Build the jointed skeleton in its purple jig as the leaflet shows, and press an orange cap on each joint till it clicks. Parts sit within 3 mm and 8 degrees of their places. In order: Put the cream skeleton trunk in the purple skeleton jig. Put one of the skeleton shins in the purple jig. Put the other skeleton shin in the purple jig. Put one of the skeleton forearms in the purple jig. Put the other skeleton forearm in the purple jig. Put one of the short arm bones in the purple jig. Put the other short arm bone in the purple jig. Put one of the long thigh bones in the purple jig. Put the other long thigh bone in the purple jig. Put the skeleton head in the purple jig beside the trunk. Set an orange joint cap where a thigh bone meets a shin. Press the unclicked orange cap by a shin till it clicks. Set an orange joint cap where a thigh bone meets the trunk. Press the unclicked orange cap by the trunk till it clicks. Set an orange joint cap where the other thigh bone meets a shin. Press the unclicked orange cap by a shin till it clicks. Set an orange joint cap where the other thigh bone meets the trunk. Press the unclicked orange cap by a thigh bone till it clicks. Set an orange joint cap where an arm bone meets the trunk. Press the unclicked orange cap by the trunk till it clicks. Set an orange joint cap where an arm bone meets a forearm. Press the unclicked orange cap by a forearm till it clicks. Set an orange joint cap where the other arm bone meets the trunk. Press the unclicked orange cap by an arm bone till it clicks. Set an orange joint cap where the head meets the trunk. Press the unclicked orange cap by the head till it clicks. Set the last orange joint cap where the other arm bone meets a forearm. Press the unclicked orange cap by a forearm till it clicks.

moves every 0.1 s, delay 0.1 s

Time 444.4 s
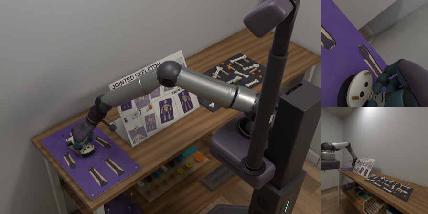C541 R416833560485597519425501434005t518532607i519559608m506545563r490543556l478542551e510728551

R502513500
R501508500
R502506500
R502503500
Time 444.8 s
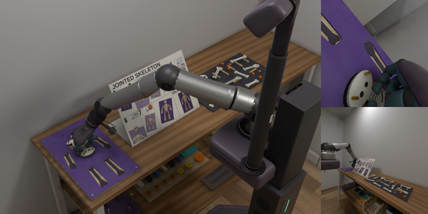C541 R416837560486597520425503434005t518532607i519559608m506545563r490543556l478542551e509732550

hold
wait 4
R502498501
hold
hold
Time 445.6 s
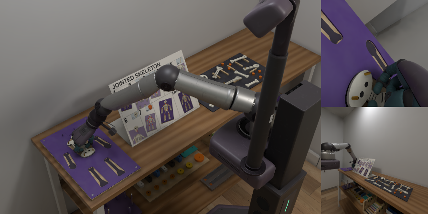C541 R416838560486597520425503434005t518532607i519559608m506545563r490543556l478542551e509732550

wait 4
R501499499
hold
R501500499501500500500
R502501500
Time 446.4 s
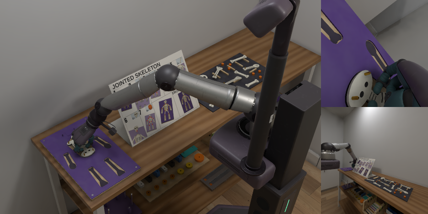C541 R416838560486597520425503434005t518532607i519559608m506545563r490543556l478542551e509732550

R502502500
hold
hold
R501500500
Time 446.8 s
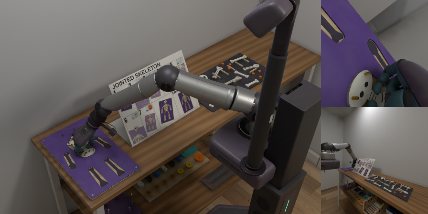C541 R416838560486597521425504434005t518532607i519559608m506545563r490543556l478542551e509733550

hold
hold
hold
Rt500504498i501495498
Rt500502499i500498499
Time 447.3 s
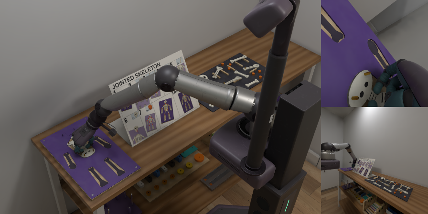C541 R416839560486597521425504434005t518532607i519559608m506545563r490543556l478542551e509733550

Rt500499500i500501500
Rt500496501i499503500
Rt500494501i500506500
Rt500497500i499506500m500499505r500498504l500499504
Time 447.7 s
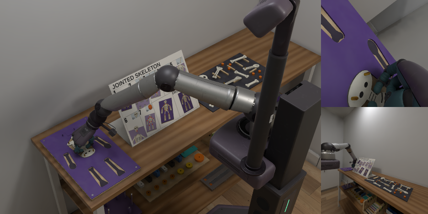C541 R416839560486597521425504434009t518529608i518561608m506545563r490543556l478542551e509733550

Rm500500506r500499504l500499503
Rt499501499m500500506r500498507l501498505
Ri500500499m500500506r500499504l500500503
Rm500499505r500500503l500501503
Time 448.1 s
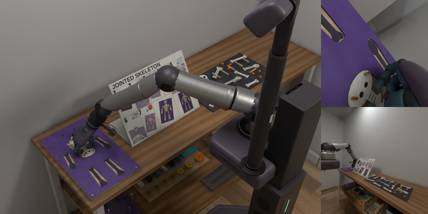C541 R416839560486597521425504434013t517527607i517566608m506544569r490541561l478540555e509733550

Rr500500502l500500502
Rm500500502r500500502
Rr500500502
Rr500500502l501500501
Rl501500501
R502494500r500499501e500498495
R502485500l500499501
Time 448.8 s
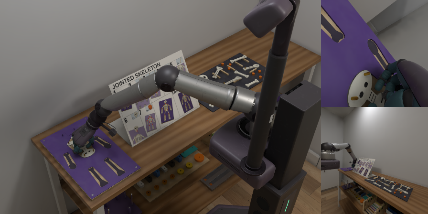C541 R416839560486597521425504434012t517528607i518566607m506543574r490541566l478540559e509733550

R504472498500501500500
R509458496500502500500
R521452492500505499500l501500500
R536454486500508498500
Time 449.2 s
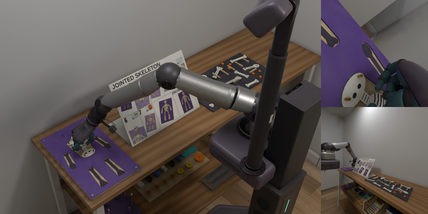C541 R417832559486597521425504434012t517528607i518566607m506543574r490540566l478539559e510727548

R551465481500511497500e528440481
R562479477500514497500e530444482
R568490478500515497500e532450489
R572496484500516496500
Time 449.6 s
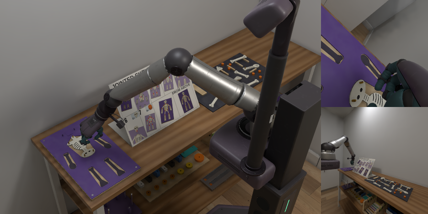C541 R430820554491597522418505443012t517528607i518566607m506543574r490540566l479539559e518708543

R572498493499516496500
R570500502499515496500
R567501509499515496500
R568501516499515496500e541487570
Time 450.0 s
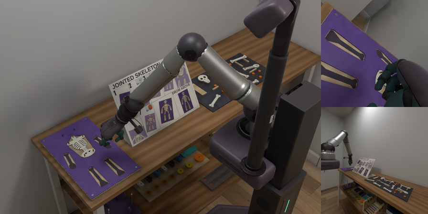C541 R453819551498597523410508458012t517528607i518566607m506543574r490540566l479539559e529695547

R569500522499515496500e545492571
R568498527499516497500
R567498531499516497500
R566498534499516497500
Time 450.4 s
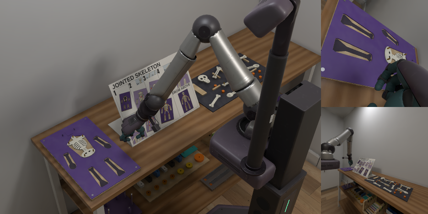C541 R474819557506598521404512474012t517528607i518566607m506543574r490540566l479539559e543691570

R565499537499516497500
R564500540498516497500e546492524
R563500542498516497500e547492521
R563500542498517497500e548492517
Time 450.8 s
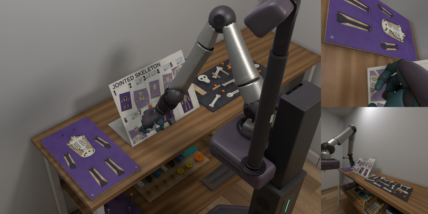C541 R495819569512597519401514491012t517528607i518566607m506543574r490540566l479539559e558688580

R562500542498517497500e548492512
R563500543498517497500e547492507
R562499543498516497500e546492503
R562500543498516497500
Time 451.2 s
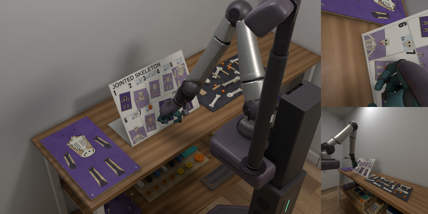C541 R515819583518597513402517510012t517528607i518566607m506543574r490540566l479539559e574686586

R562500544498516497500
R561501546497516497500
R560501547497516498500
R558501549497517498500
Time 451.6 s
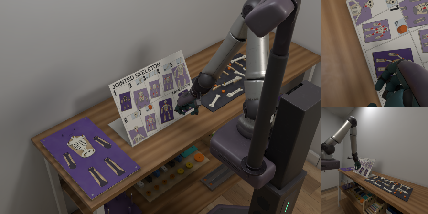C541 R535819597523597507406521526012t517528607i518566607m506543574r490540566l479539559e588684585

R557502550498517498500
R556503551498517498500
R554504553498516498500
R553504555497516498500e496504506
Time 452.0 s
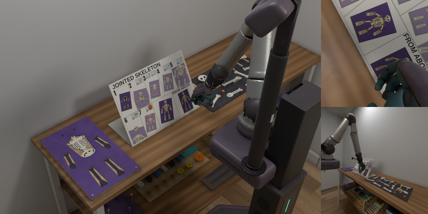C541 R553820613525597499413523543012t517528607i518566607m506543574r490540566l479539559e596683584

R551504557497516498500
R549505558497516498500
R547505559497516498500
R545506560497516498500
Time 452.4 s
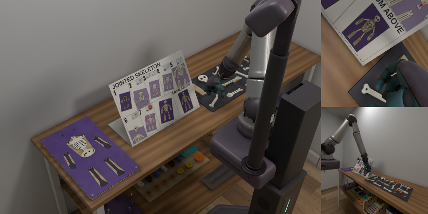C541 R570821631526596491422527557012t517528607i518566607m506543574r490540566l479539559e594685587

R544506562497517499500
R542507563497517499500
R540508564498516499500e487533531
R538508563498515499500
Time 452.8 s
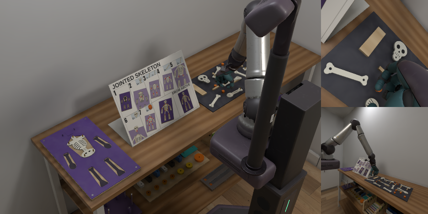C541 R584824651525595482434530569012t517528607i518566607m506543574r490540566l479539559e590692595

R535508561498513499500
R531507555499510499500
R527506547499507500500
R521505537500504500500
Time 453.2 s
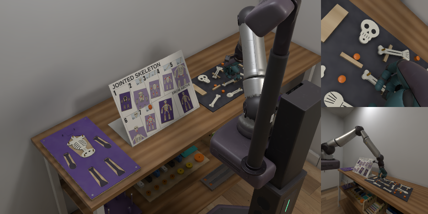C541 R595826670522594476446533577012t517528607i518566607m506543574r490540566l479539559e587704605

R515503526
R508502515
R504500507
hold
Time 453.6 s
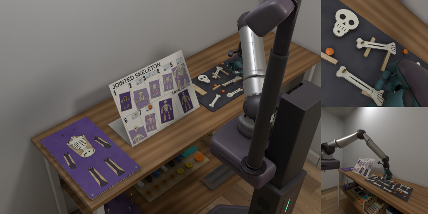C541 R601828681521594474448533579012t517528607i518566607m506543574r490540566l479539559e589712610

hold
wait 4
R499499498
hold
hold
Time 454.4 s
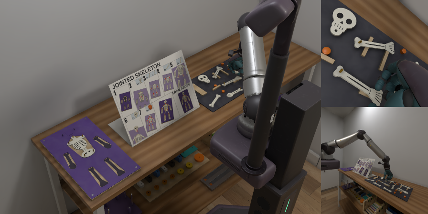C541 R601828682521594475449533579012t517528607i518566607m506543574r490540566l479539559e589712611

R499499498
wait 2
R499500499
R497504500
R495508501
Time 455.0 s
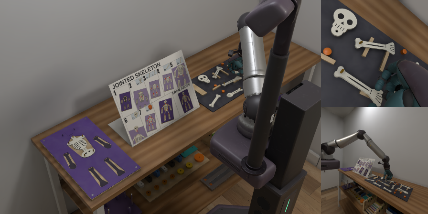C541 R601828681521594475448533579012t517528607i518566607m506543574r490540566l479539559e589712610

R492515502500501499500
R490521503501501499500
R491523502
R494521501
